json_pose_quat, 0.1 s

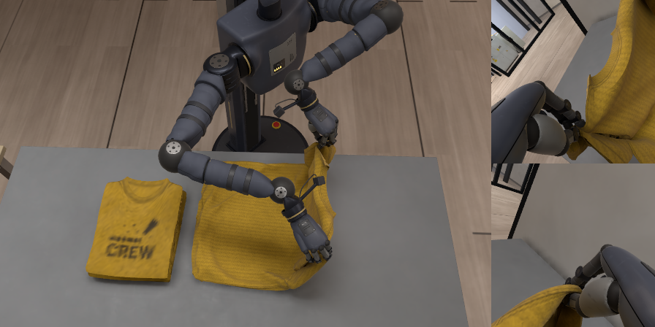R 674 -379 1031, 48 6 -88, 85 -28 44, 0, tips 16 39 125, 23 50 125, 8 49 126, -12 47 122, -28 49 109. L 419 -125 1031, 14 1 -99, -99 -5 -14, 0, tips 11 -44 122, 24 -52 126, 4 -56 125, -12 -49 122, -28 -50 109. Base. Camera 800 -738 2179, -38 30 -88, 67 74 -4
{"right": {"position": [0.674, -0.379, 1.031], "rotation": [0.125, 0.771, 0.586, 0.215], "gripper": 0.000, "thumb": [0.016, 0.039, 0.125], "index": [0.023, 0.050, 0.125], "middle": [0.008, 0.049, 0.126], "ring": [-0.012, 0.047, 0.122], "little": [-0.028, 0.049, 0.109]}, "left": {"position": [0.419, -0.125, 1.031], "rotation": [0.054, -0.723, 0.687, -0.046], "gripper": 0.000, "thumb": [0.011, -0.044, 0.122], "index": [0.024, -0.052, 0.126], "middle": [0.004, -0.056, 0.125], "ring": [-0.012, -0.049, 0.122], "little": [-0.028, -0.050, 0.109]}, "base": [0.000, 0.000, 0.000]}

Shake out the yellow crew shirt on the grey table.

{"right": {"position": [0.691, -0.362, 1.008], "rotation": [0.124, 0.760, 0.604, 0.209], "thumb": [0.020, 0.073, 0.108], "index": [0.018, 0.030, 0.117], "middle": [0.005, 0.039, 0.120], "little": [-0.028, 0.050, 0.109]}, "left": {"position": [0.437, -0.107, 1.009], "rotation": [0.057, -0.740, 0.669, -0.045], "thumb": [0.019, -0.070, 0.109], "index": [0.019, -0.035, 0.118], "middle": [0.005, -0.049, 0.122], "ring": [-0.013, -0.049, 0.121]}}
